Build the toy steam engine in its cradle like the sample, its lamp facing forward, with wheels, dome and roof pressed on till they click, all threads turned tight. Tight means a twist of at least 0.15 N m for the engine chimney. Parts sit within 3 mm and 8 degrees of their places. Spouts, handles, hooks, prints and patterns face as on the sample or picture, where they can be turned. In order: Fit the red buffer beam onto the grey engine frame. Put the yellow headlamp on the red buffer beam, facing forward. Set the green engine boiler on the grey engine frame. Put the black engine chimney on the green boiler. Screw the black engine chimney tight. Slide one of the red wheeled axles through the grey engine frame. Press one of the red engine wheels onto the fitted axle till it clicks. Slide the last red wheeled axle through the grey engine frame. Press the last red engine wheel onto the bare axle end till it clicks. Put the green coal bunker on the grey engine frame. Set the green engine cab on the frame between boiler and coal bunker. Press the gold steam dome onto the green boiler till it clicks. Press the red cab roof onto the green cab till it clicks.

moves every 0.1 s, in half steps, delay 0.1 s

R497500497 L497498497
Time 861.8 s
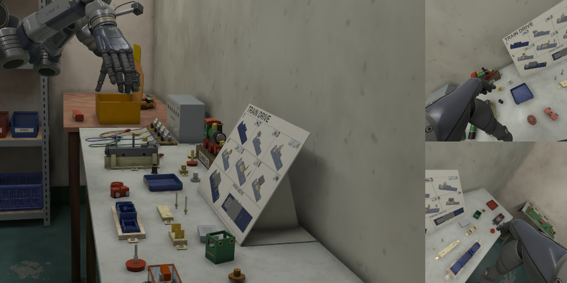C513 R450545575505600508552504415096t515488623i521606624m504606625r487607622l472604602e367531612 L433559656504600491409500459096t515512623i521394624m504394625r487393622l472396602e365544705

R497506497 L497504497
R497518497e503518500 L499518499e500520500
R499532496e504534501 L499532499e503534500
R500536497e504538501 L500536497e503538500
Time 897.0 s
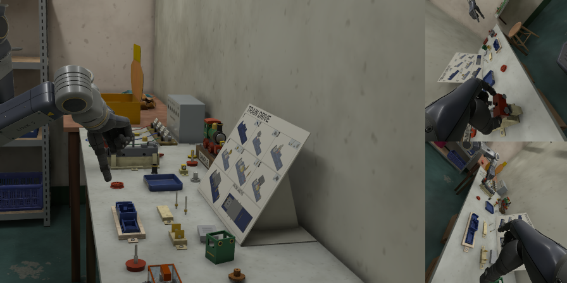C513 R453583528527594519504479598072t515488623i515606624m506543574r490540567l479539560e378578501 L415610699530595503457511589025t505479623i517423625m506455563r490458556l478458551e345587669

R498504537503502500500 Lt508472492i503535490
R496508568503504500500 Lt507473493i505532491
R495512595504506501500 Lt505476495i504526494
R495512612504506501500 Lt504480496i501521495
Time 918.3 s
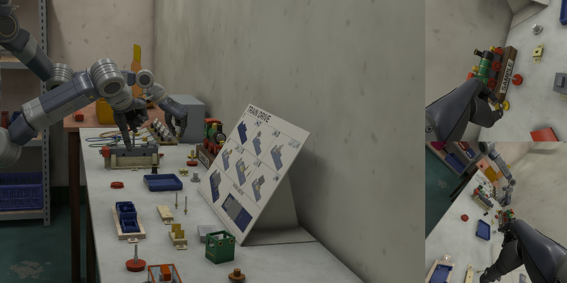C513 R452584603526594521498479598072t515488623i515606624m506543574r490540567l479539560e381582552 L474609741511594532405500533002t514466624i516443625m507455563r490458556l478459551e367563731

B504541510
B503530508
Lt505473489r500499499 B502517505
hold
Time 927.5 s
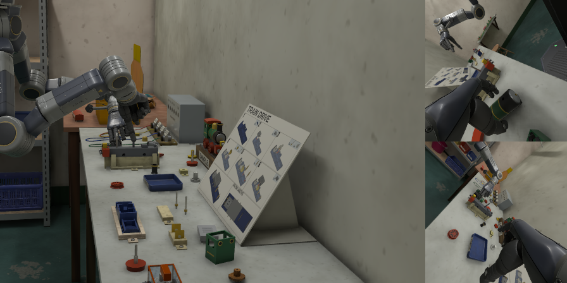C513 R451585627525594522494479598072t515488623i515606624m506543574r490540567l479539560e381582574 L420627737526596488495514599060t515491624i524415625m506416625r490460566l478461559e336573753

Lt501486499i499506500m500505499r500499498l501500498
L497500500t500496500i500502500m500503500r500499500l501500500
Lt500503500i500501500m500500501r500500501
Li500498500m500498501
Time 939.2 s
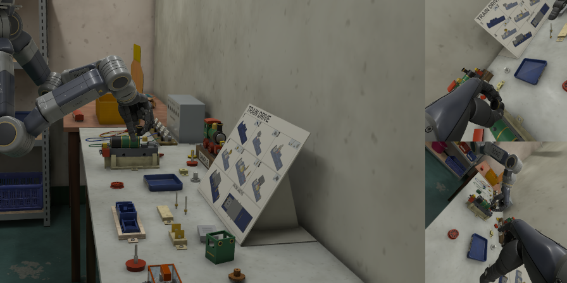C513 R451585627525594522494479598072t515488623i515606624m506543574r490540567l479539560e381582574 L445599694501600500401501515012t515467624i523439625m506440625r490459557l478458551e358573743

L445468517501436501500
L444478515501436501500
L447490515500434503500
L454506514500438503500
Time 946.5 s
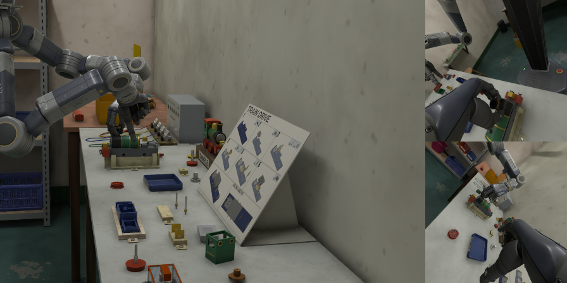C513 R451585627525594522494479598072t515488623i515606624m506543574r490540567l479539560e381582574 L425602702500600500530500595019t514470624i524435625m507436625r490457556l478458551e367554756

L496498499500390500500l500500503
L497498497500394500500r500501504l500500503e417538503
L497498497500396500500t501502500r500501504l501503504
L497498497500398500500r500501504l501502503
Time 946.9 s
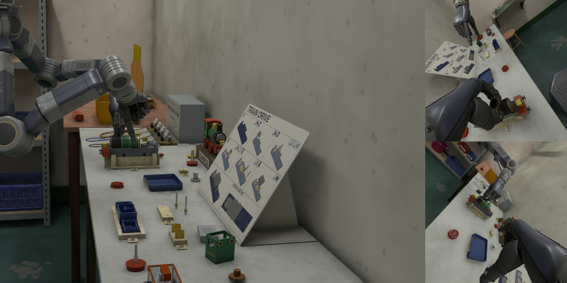C513 R450584627525594522494479598072t515488623i515606624m506543574r490540567l479539560e381582574 L425602702500600501449499586022t514471624i524434625m507434625r490459560l478459554e346562760

L499498499499398499500r500500504l501501503
L499500499501396499500r500500502
L499500499501392501500r500500502l500500502
L499500499501388501500
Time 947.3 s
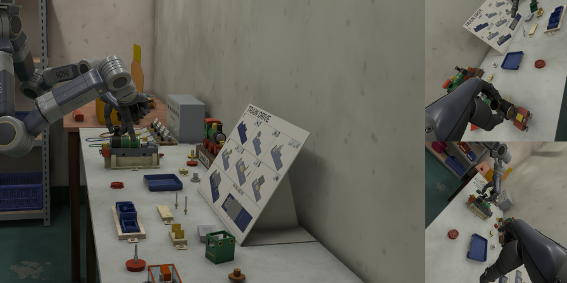C513 R450584627525594522494479598072t515488623i515606624m506543574r490540567l479539560e381582574 L424602701500600500403500525024t515473624i524434625m507434625r490460565l479461558e338574751

L499502501501386501500t500500501m500499501
L497502500503400500500e570516442
L496502499503420500500
L497500500501448501500
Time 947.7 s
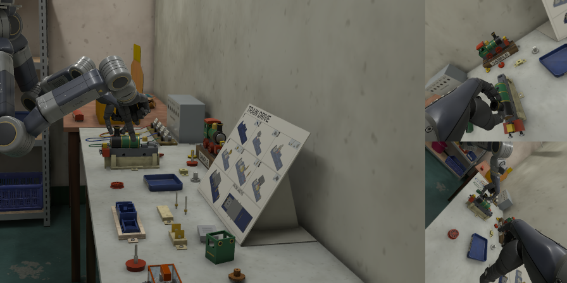C513 R451585627525594522494479598072t515488623i515606624m506543574r490540567l479539560e381582574 L425602701501600499415500447025t515473624i524434625m507433625r490460566l479461560e347582735

L497500500501478501500
hold
hold
hold
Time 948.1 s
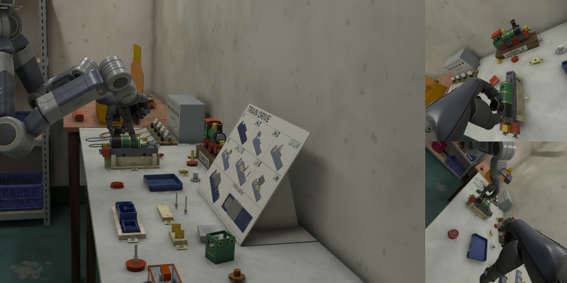C513 R451584627525594522494479598072t515488623i515606624m506543574r490540567l479539560e381582574 L425602701501600500430501428024t515473625i524434625m507433626r490460566l479461560e353582731

hold
L499502501
hold
hold
L497500500t500498500m500502500
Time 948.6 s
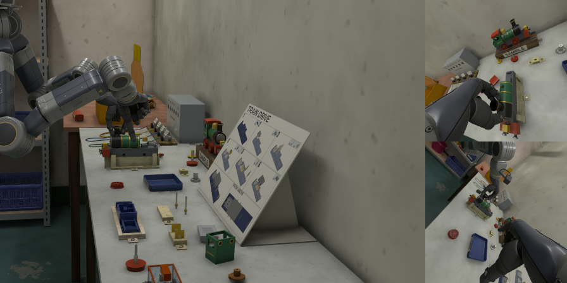C513 R451585627525594522494479598072t515488623i515606624m506543574r490540567l479539560e381582574 L425602701500600501430501428024t515473625i524434625m507433626r490460566l479461560e353582731

L497500500499506501500t500494500i500505500m500506500
L497500500499514501500
L497500500500532500500i500505500m500505500e476498519
L497500503500552500500t500497499i499500500m500501499
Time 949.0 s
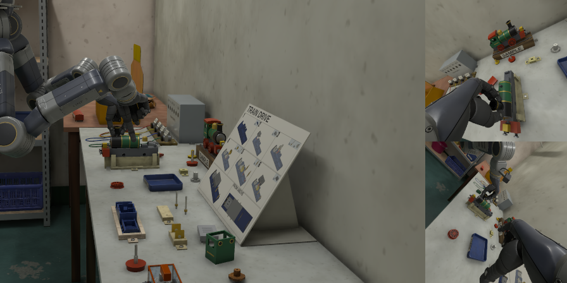C513 R451585627525594522494479598072t515488623i515606624m506543574r490540567l479539560e381582574 L425602701499600500424500435016t515469625i524438625m507438626r490460566l479461560e352582732

L497500503500578500500t500493497i499501499m500502498r500500498l500500498e441494541
L499500501500600500500t500491497r500500497l501500497
L497498503499610499500t500491498i500503499m500504499e452464573
L497498503499610499500r500500497l501499497
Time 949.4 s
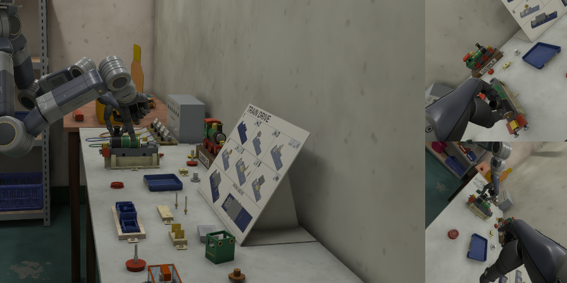C513 R450584627525594522494479598072t515488623i515606624m506543574r490540567l479539560e381582574 L424602701499600501400499493014t516467624i523439625m507439625r490460564l479461557e341580741

L500500503499606499500r500500497
L500500503497602500500t499493498r500500497l500500498
L500498503499600501500r500500497l500500498
L501500501500600500500
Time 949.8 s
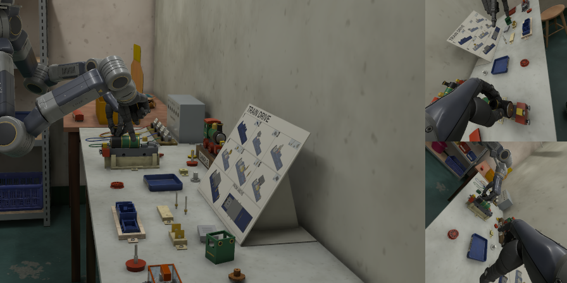C513 R451584627525594522494479598072t515488623i515606624m506543574r490540567l479539560e381582574 L424603702500600501426499567013t516467624i524439625m507439625r490460560l479460555e340567758

L501500501499604499500r500499497l500499498
L501498501497608500500
L501498499499612501500
L501498499500612500500t498493498r499499499l500499499e608452468
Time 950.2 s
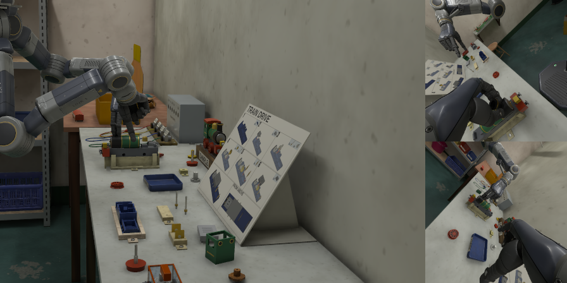C513 R450584627525594522494479598072t515488623i515606624m506543574r490540567l479539560e381582574 L424603702500600500496500600013t516466624i524439625m507439625r491459557l479459552e355557761

L501498499500612500500
L500498497500612500500
L500498497501600501500t498494498i499504499r500499499l500500499e585458443
L500498497501582501500
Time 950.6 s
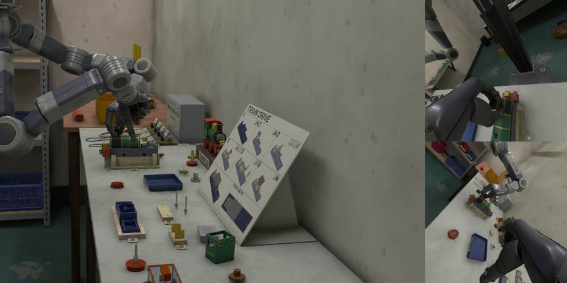C513 R451585627525594522494479598072t515488623i515606624m506543574r490540567l479539560e381582574 L425603702501600499572500570013t516466624i524439625m507438625r490459557l478458552e376548752

L499496499501552501500
L499498499501522501500
hold
hold
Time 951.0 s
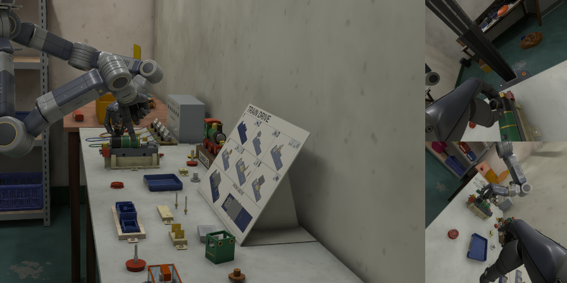C513 R451585627525594522494479598072t515488623i515606624m506543574r490540567l479539560e381582574 L425603701500600499590501543013t515466624i524439625m507438626r490458556l478458551e385544745

hold
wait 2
L499496501
hold
hold
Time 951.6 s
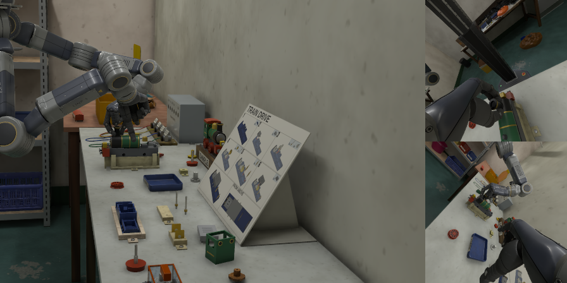C513 R451585627525594522494479598072t515488623i515606624m506543574r490540567l479539560e381582574 L425602701500600500590500543013t515466624i524439625m507438626r490458556l478458551e385543744

Lt500494498r500499500
L497500500500498500500t500497499i500501499m500502499
L497498500500492497500t500501500i500499500m500499500r500501500
L497498500500472497500t500502500i500498500m500498500r500501500
L497498500500450500500t500503500i500497500m500497500e471512527
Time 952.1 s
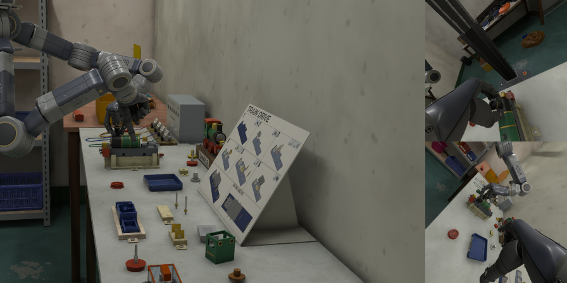C513 R451585627525594522494479598072t515488623i515606624m506543574r490540567l479539560e381582574 L425602701501600500587499548015t515468624i524438625m507437626r490458556l478458551e384544745

L496498501500422500500t500504500i500496500m500497500
L496498501500400500500e422536552
L496498501499390499500i500499500r500501502l500501501
L496498501499388499500t500502500r500501506l501502505e400544540
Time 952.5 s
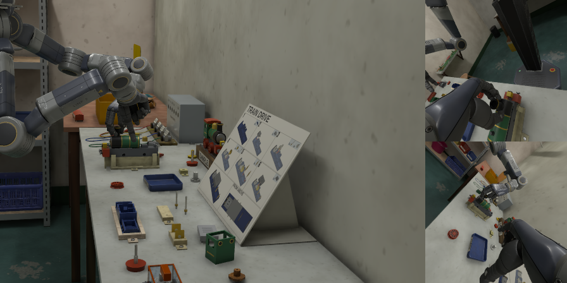C513 R451585627525594522494479598072t515488623i515606624m506543574r490540567l479539560e381582574 L425602702501600501541499591023t515471624i524434625m507434626r490458556l478459551e373549754

L497498500500388500500l501502505
L496498499499390501500i500499500l501502504
L497498497499394499500r500500502l500500504e419536506
L497498497499400499500r500500502
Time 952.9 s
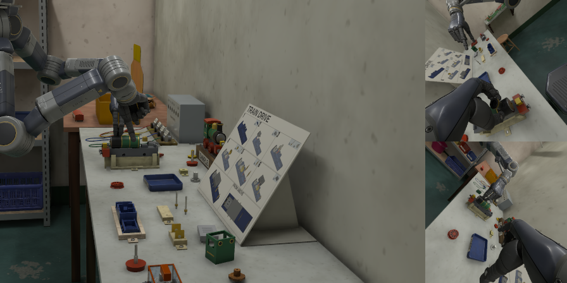C513 R450584627525594522494479598072t515488623i515606624m506543574r490540567l479539560e381582574 L425602702500600501458499591024t515473624i524434625m507433626r490459562l479461556e351559761

L497498497500404500500r500500502
L497498497500404500500r500500502l500500501
L499500499500400500500r500500502
L499500499500392500500
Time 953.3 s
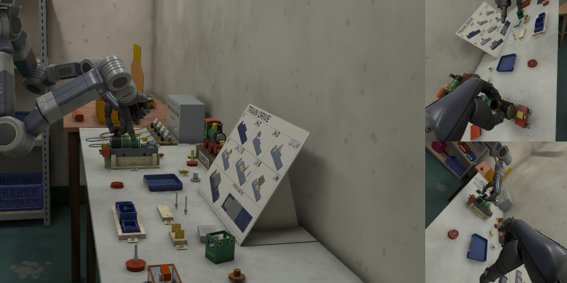C513 R451584627525594522494479598072t515488623i515606624m506543574r490540567l479539560e381582574 L424602701500600500408500539025t515473624i524433625m507433626r490459565l478461559e339568758

L499500499501388501500
L500500500501388501500
L497502500501396501500e568520432
L496502499501414501500
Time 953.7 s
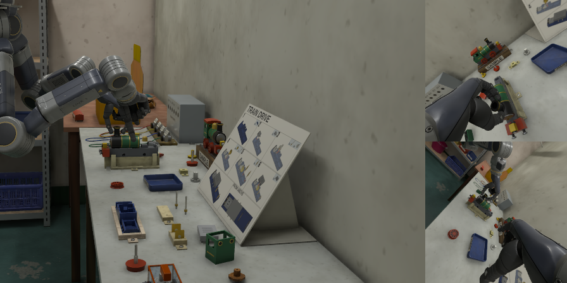C513 R451584627525594522494479598072t515488623i515606624m506543574r490540567l479539560e381582574 L425601701501600499409500458025t515473624i524433625m507433626r490459566l478461559e344580740

L497502500501442501500
L496502501501472501500
L496500501
hold
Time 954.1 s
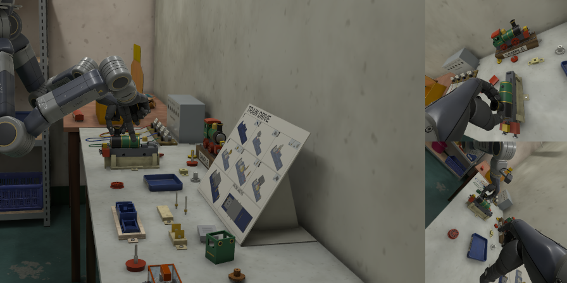C513 R451585627525594522494479598072t515488623i515606624m506543574r490540567l479539560e381582574 L425602701501600500431500428025t515473624i524433625m507433626r490459566l478461559e354581732

hold
hold
L497500500501506501500t500498500i500502500m500505499
L497500500501514501500t500496500i500503500m500506499
L499500501500532500500
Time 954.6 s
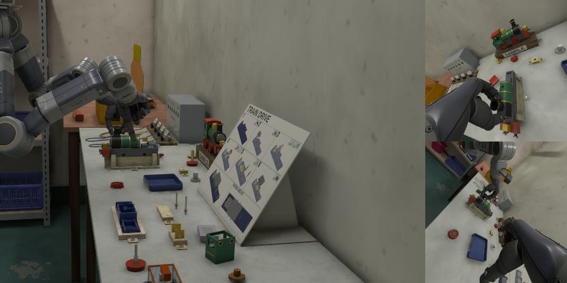C513 R451585627525594522494479598072t515488623i515606624m506543574r490540567l479539560e381582574 L424602701500600500429500429024t515473624i524434625m507434626r490459566l478461559e354581733

L499500501500554500500t500496500i500503500m500503500e460498533
L499500501500580500500t500497500i500503500
L497500503499600501500t500502500i500503500m500499500e438478565
L496500501497608500500t500498499i500499500m500501499
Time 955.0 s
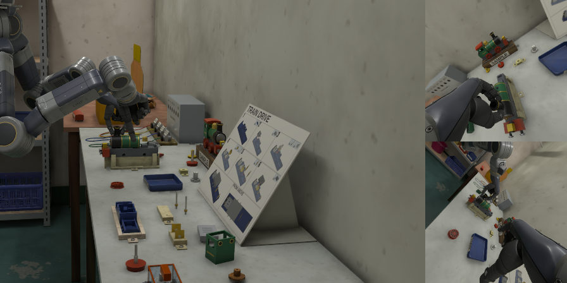C513 R451585627525594522494479598072t515488623i515606624m506543574r490540567l479539560e381582574 L425602701499600501407500463016t516469624i524437625m507440625r490459566l478461559e345581739

L497502503499610499500t500493498i499500500m499503499r500500498l501500499e470442583
L499500501499606499500t500491498i499502499m499504499r500500497l501499497
L499500501499602501500
L500500500499600501500r500500497l501500497
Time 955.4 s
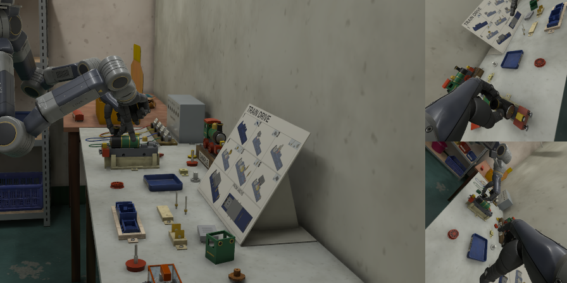C513 R451585627525594522494479598072t515488623i515606624m506543574r490540567l479539560e381582574 L424602701500600501410499543013t516467624i523437625m506440625r490459564l479461558e339569756

L500498500497600500500t499495499m500504499r500500497l500500498
L500498500497604500500l500500498
L500500500500608500500r500500497l500500498
L500500500500612500500
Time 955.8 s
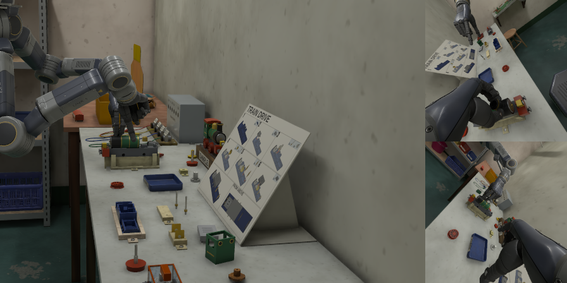C513 R451585627525594522494479598072t515488623i515606624m506543574r490540567l479539560e381582574 L424602702500600501456499590013t516467624i523437625m506441625r490460561l479460555e351557762

L500498497499612501500t499494498m500502499r500499497l500499498
L500498497500612500500e602454454
L499500499499610499500
L499498499500598500500t498496499r499499499l500499499
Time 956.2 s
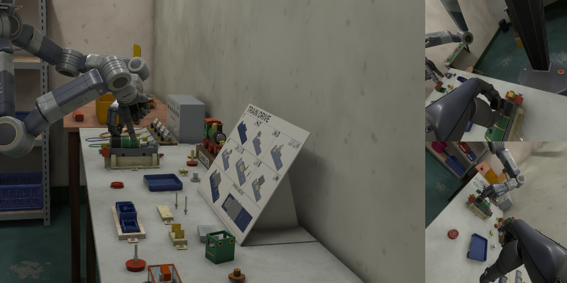C513 R451585627525594522494479598072t515488623i515606624m506543574r490540567l479539560e381582574 L425602702500600500548500588013t516467624i523437625m506441625r490459557l479459552e372549755

L499498499500580500500t498495499e560468452
L499498499500552500500r499499499
L499498501t499494498m500503499
L497500503500504500500t499496499i500502500r500499500
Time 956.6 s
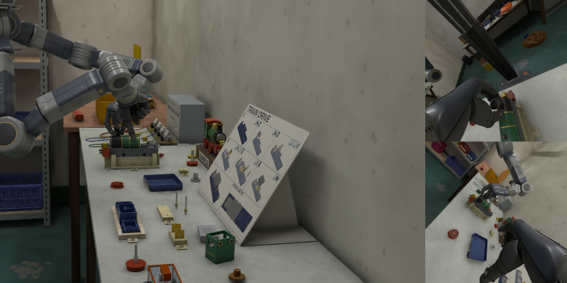C513 R451585627525594522494479598072t515488623i515606624m506543574r490540567l479539560e381582574 L425602701500600500589500545013t515467624i523437625m506441625r490458557l478458551e385542745

Lm500502499r500500501l501501501
hold
Lt499497499r500500501
L499498499501498499500t499498500i500501500m500501500
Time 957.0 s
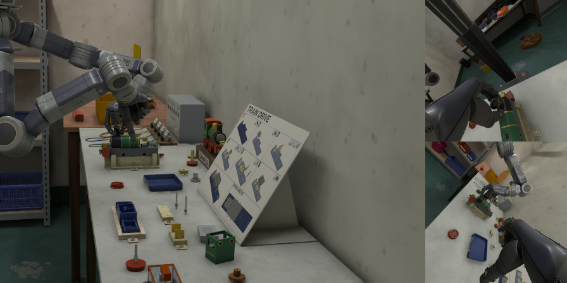C513 R451584627525594522494479598072t515488623i515606624m506543574r490540567l479539560e381582574 L425602701500600500590501543013t515467624i524437625m506440625r490458557l479459552e385542745

L497498500501496499500t500501500i500499500m500501500r500500499l500499499
L499498501499480499500t500502500i500498500m500499500
L499498501499460499500t500503500i500497500m500497500
L496498501500432500500t500503500i500497500m500497500e457518539
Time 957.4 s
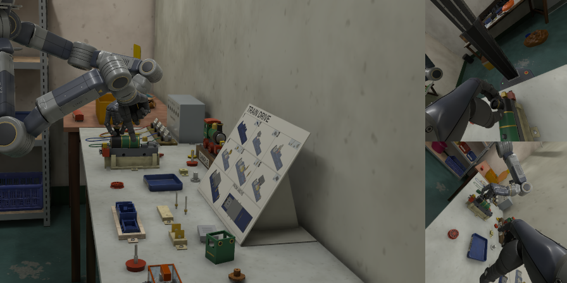C513 R451585627525594522494479598072t515488623i515606624m506543574r490540567l479539560e381582574 L425602701500600500585500553017t515469624i524435625m506439625r490458557l478458551e384543746

L496498501500406500500i500499500
L496498501500392500500t500502500m500497500r500500502l500501501
L496498501499390499500m500497500r500503503l501502505e402544547
L496498501499390499500t500502500r500501506l500501503
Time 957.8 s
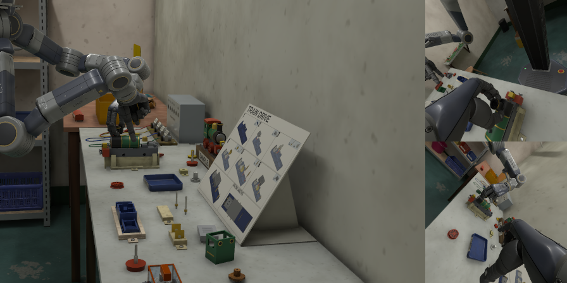C513 R451585627525594522494479598072t515488623i515606624m506543574r490540567l479539560e381582574 L425602702500600501538499592021t515471624i524434625m506436625r490458557l478458552e370550756

L494498500500388500500r500501504l500501502
L496498499500392500500r500501503l501502503e413530513
L497498497500398500500r500500502
L497498497500402500500r500500502
